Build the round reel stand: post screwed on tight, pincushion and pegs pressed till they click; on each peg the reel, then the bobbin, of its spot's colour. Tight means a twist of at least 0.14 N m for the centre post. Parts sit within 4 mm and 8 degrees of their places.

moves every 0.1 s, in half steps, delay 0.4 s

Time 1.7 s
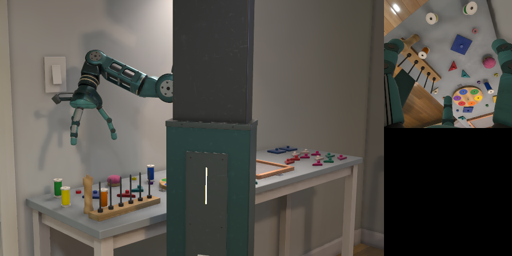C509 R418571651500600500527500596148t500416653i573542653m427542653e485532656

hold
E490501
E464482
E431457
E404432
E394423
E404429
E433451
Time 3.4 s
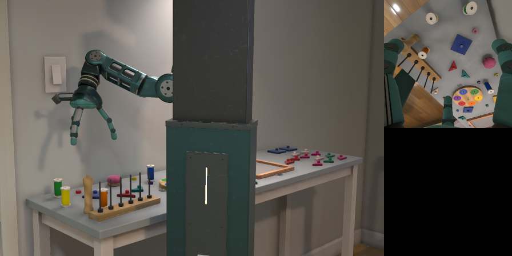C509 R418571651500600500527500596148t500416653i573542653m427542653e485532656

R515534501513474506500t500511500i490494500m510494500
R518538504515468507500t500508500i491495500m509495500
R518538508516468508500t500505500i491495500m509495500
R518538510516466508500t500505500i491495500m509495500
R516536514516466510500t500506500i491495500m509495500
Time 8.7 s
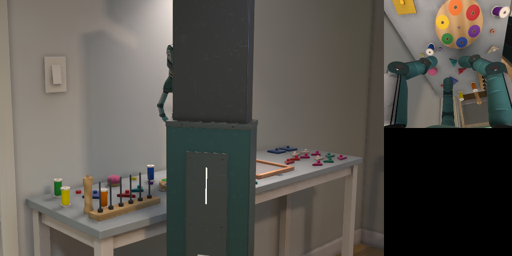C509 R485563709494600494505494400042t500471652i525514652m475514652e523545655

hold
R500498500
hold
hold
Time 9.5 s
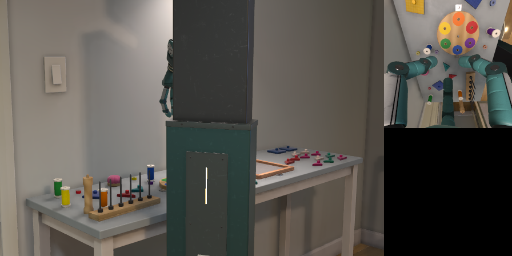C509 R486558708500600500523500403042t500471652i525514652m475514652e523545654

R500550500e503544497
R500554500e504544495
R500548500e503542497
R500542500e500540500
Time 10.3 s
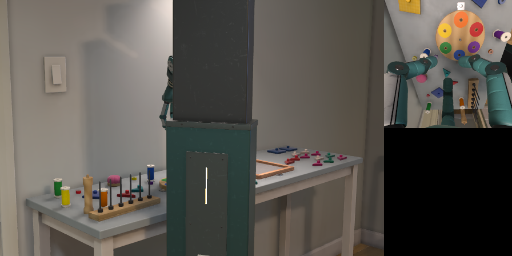C509 R486573708500600500523500403042t500471652i525514652m475514652e524557653

hold
hold
hold
hold
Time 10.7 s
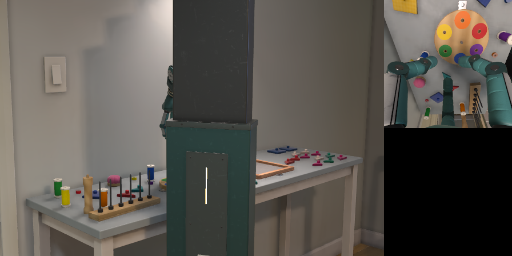C509 R486581708500600500523500403042t500471652i525514652m475514652e523567654

hold
B500500504
B500500513
B500500526
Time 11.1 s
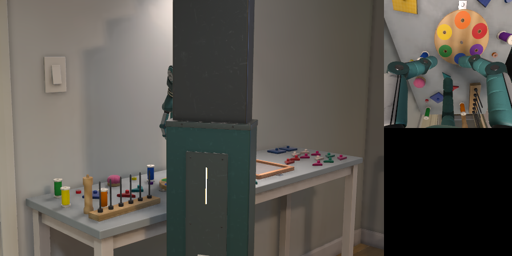C509 R486580708500600500523500403042t500471652i525514652m475514652e523567654

B500500537
B500500547
B500500556
B500500563
R498500499 B500500569
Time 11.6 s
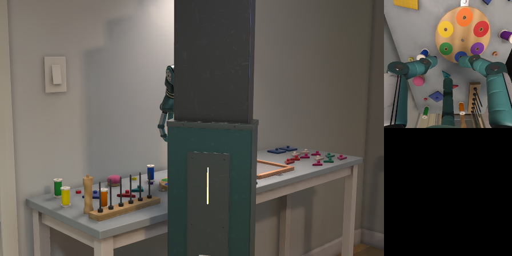C509 R482580706500600500528500404042t500471652i525514652m475514652e521567654

B500500574
B500500577
B500500579
B500500579
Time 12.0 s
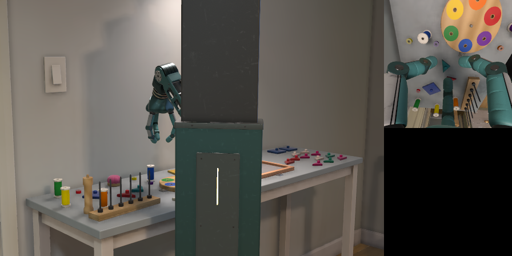C509 R469580697500600500544500410042t500471652i525514652m475514652e516567653

B500500577
B500500573
B500500568
B500500561
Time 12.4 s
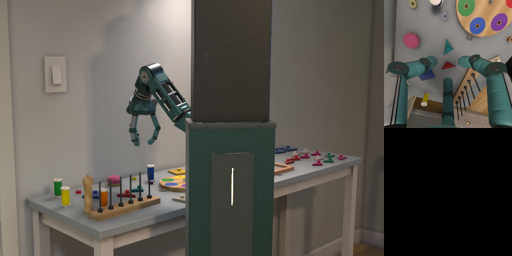C509 R454580682500600500564500423042t500471652i525514652m475514652e511567650

B500500552
B500500543
R501500502 B500500533
B500500522
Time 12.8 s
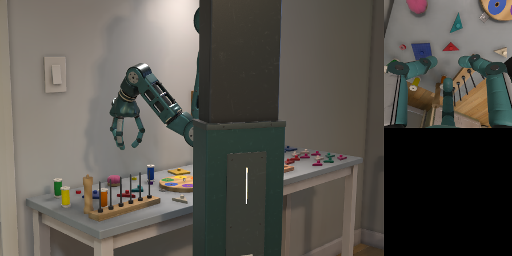C509 R444580666500600500579500438042t500471652i525514652m475514652e506567647

B500500510
R501500502 B499500505
B498500508
B496500516
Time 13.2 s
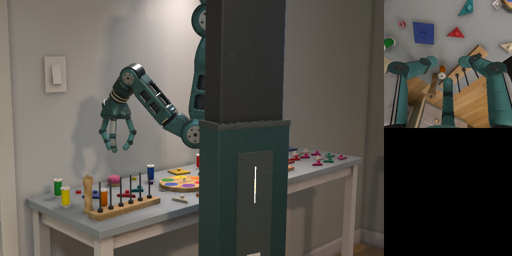C509 R440580656500600500586500448042t500471652i525514652m475514652e504567645

B494500524
B493500532
R501500497 B491500540
B489500547
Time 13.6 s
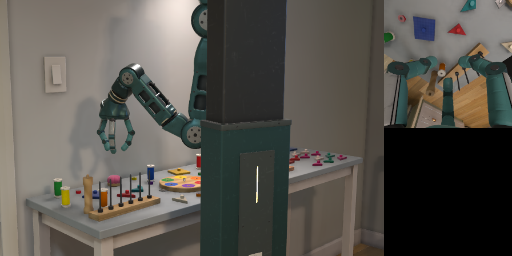C509 R439580654500600500587500451042t500471652i525514652m475514652e504567644

B488499553
B487499558
R499500498 B485499563
B483499568
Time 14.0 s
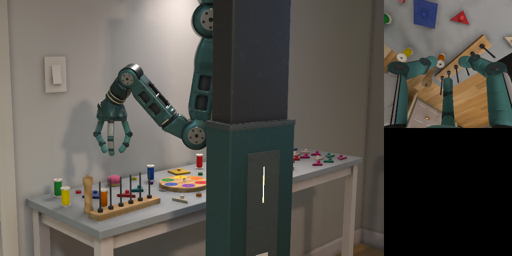C509 R439580644500600500591500458042t500471652i525514652m475514652e505567640

B483499573
R502500500500498500500 B482499576
R500500500 B481499579
B481498581
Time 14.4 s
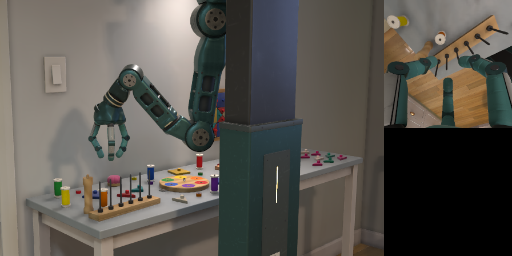C509 R441581624500600500597500474042t500471652i525514652m475514652e506567632

B481498583
B481498583
B480498583
B480498582
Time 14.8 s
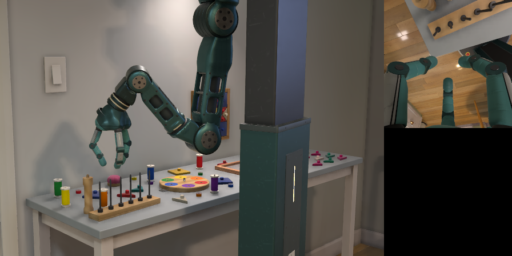C509 R450581596500600500600500501042t500471652i525514652m475514652e512567619

B481498581
B482498578
B482498575
B483498571
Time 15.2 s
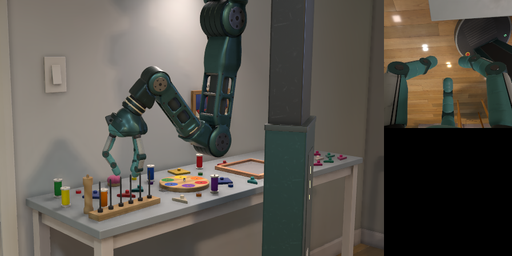C509 R466581571500600500597500526042t500471652i525514652m475514652e520567609

B484499567
B486499562
B487499557
R499500502 B488499552
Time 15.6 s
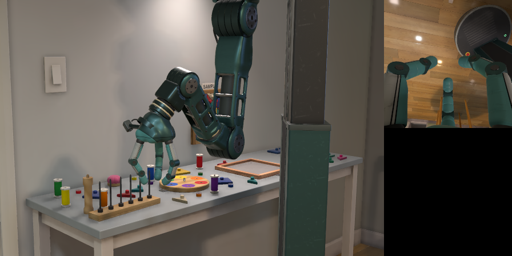C509 R486581553500600500588500548042t500471652i525514652m475514652e529567602

B489499545
B491499538
B493499531
R498500501 B495499524
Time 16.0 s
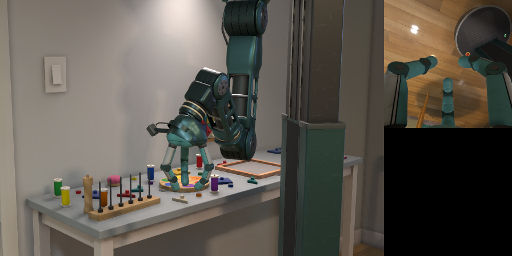C509 R504581542500600500577500563042t500471652i525514652m475514652e537567599

B497499516
R497500500500502500500 B498499508
hold
hold
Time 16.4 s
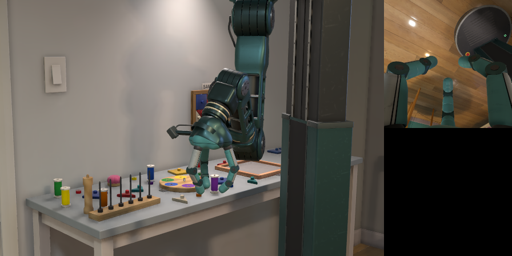C509 R515581537500600500570500571042t500471652i525514652m475514652e541567597

B500500500
E492500
E473501
E444503
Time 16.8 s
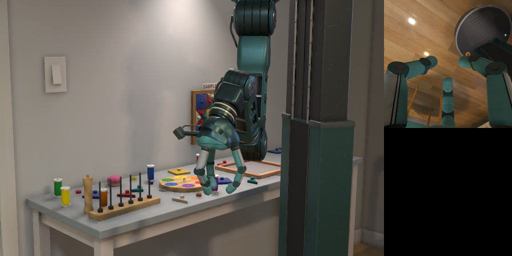C509 R517581536499600500569500572042t500471652i525514652m475514652e542567597

E413506
E384508
E361509
E346510
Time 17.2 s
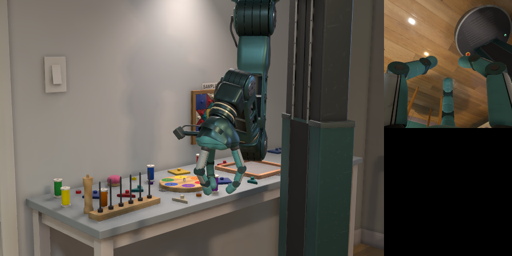C509 R517581536500600500569500572042t500471652i525514652m475514652e542567597

E340511
E342510
E354510
E375508
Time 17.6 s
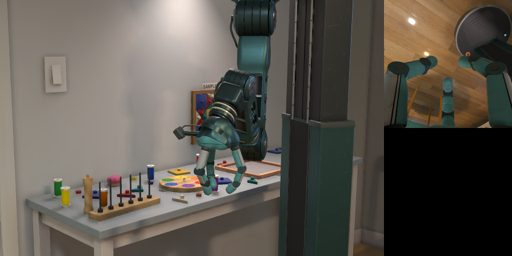C509 R517581536500600500569500572042t500471652i525514652m475514652e542567597

E402506
E435504
hold
hold
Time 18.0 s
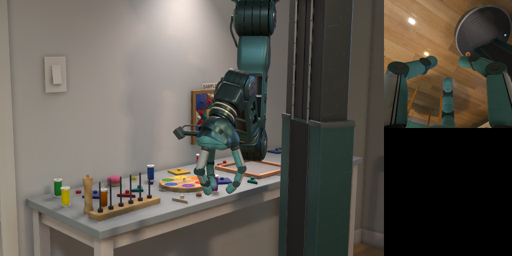C509 R517581536500600500569500572042t500471652i525514652m475514652e542567597

hold
hold
hold
hold
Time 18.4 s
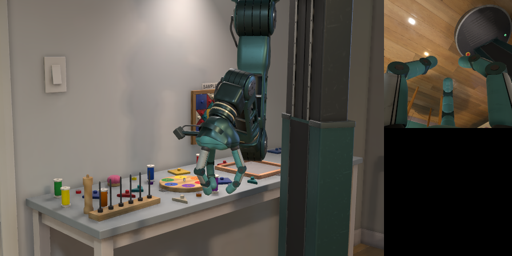C509 R517581536500600500569500572042t500471652i525514652m475514652e542567597

hold
R491494504500504500500
R479488512500510500500
R462486520500520500500
R448486527500528500500
R437486535500534500500
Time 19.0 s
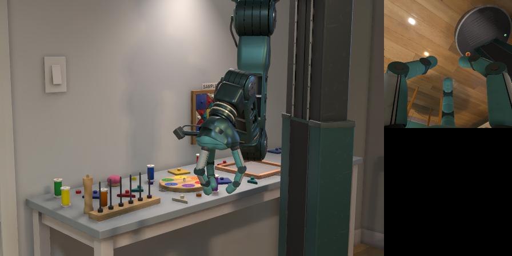C509 R517580537500600500570500572042t500471652i525514652m475514652e542567597

R432488539500536500500
R429492541501538502500
R428496544501538502500
R428500547501536502500
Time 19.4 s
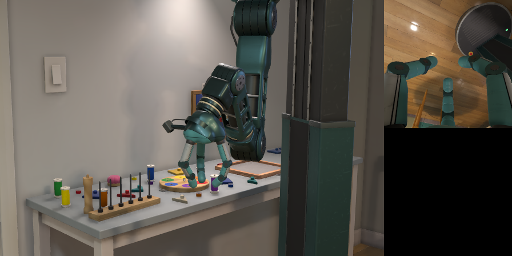C509 R506577542500600500582500557042t500471652i525514652m475514652e539566595

R428502551501536502500
R428504554500538500500
R427508557500538500500
R429512563501536502500
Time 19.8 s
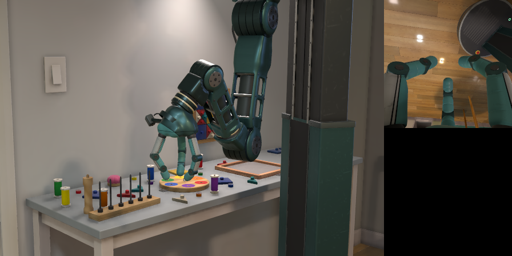C509 R491576552500600500595500532042t500471652i525514652m475514652e535566594

R430514567501536502500
R430514570501538502500
R427514574501538502500
R429516576501536502500
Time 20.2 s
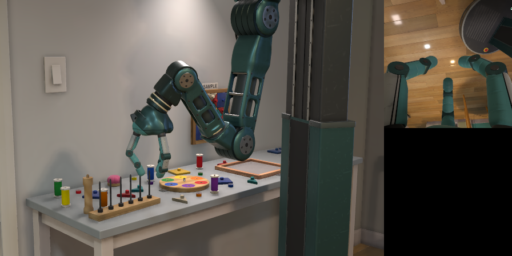C509 R475578565500600500600500504042t500471652i525514652m475514652e530565595

R428516578501536502500
R429516580501538502500
R429514580501538502500
R431512579501536502500
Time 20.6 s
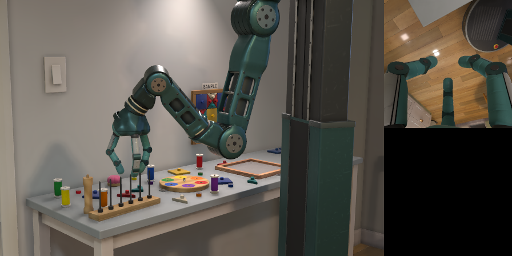C509 R459581581500600499597500476042t500471652i525514652m475514652e524564597

R431512579501536502500
R433512578501536502500
R433512575503536500500
R442510566502532499500
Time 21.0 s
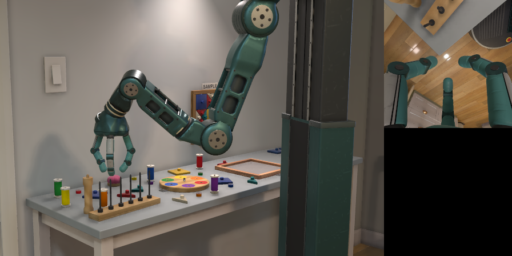C509 R444584598500600499586500450042t500471652i525514652m475514652e514562600

R451508552501526502500
R467508536501518502500
R481506521501510502500
R491504509501506502500
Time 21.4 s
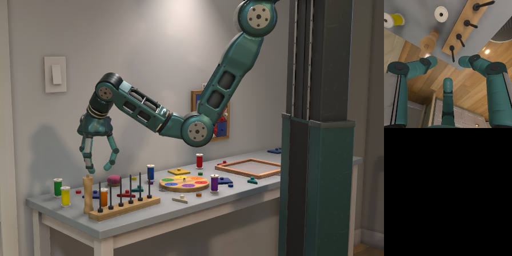C509 R430587614501600500570499429042t500471652i525514652m475514652e502556605

hold
R500500500
hold
R500502500
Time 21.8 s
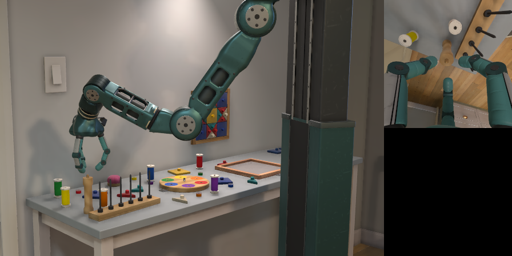C509 R425588620500600500563500422042t500471652i525514652m475514652e498554606

R501512502
R500522503
R500532503
R498536501
R500532500
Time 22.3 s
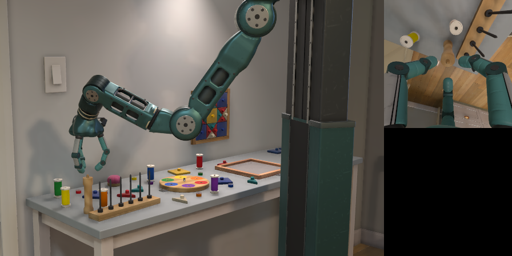C509 R425589620500600500563500422042t500471652i525514652m475514652e498554606

R500522500t500503500i498499500m502499500
R500512500t500508500i494496500m506496500
R500506500t500512500i490494500m510494500
Rt500511500i490494500m510494500
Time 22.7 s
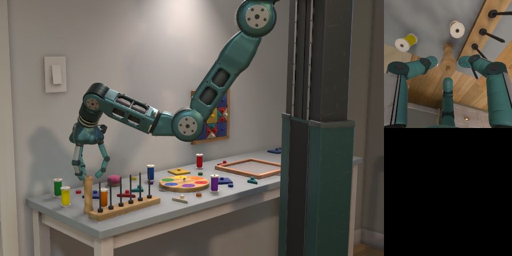C509 R424596620500600500563500422042t500471652i525514652m475514652e500555607

Rt500504498i495497498m505497498
Rt500509495i488493493m512493493
Rt500515491i480489487m520489487
Rt500516492i480488488m520488488
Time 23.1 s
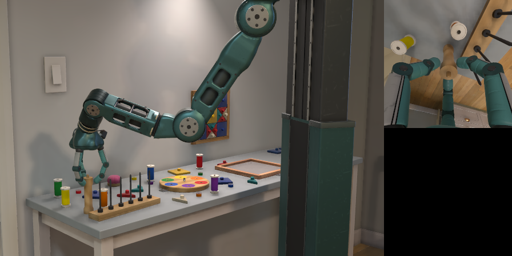C509 R424598620500600500563500422026t500480653i519511653m481511653e500555607

hold
R502498499
R500486500
R501470502
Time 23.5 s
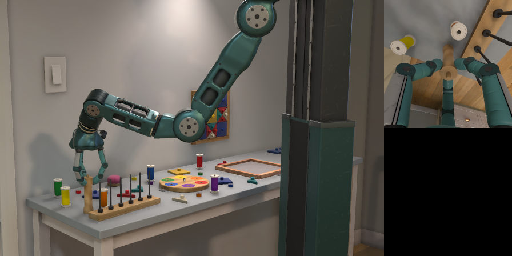C509 R424598620500600500563500422023t500481652i518510652m482510652e500555607

R502450503
R507436507500506500500
R518426522500516500500
R532428538499524498500
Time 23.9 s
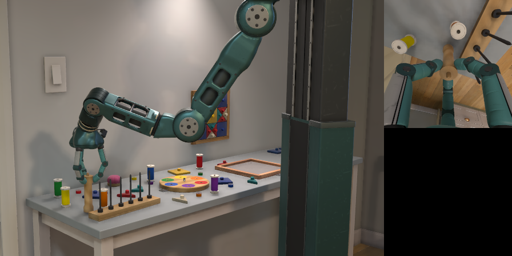C509 R425595621500600500563500422023t500481652i518510652m483510652e500555607

R546448558499526498500
R555472574500526500500
R561494582500522500500
R564506582500518497500
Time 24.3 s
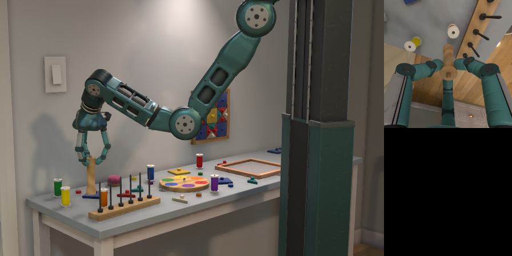C509 R429580625500600500555500416023t500481652i518510652m483510652e497553608

R565512581500514497500
R566514578502510499500
R566516578500508500500
R566516578500508500500
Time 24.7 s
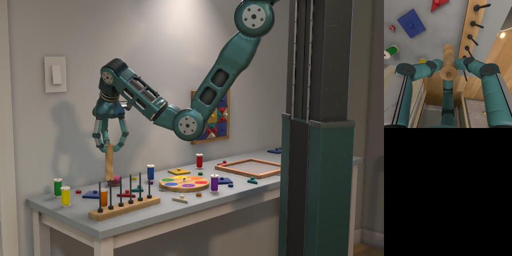C509 R441578642500600500540500408023t500481652i518510652m483510652e503556615

R569514579502508499500
R569512579502506499500
R567512577502506499500
R568512574
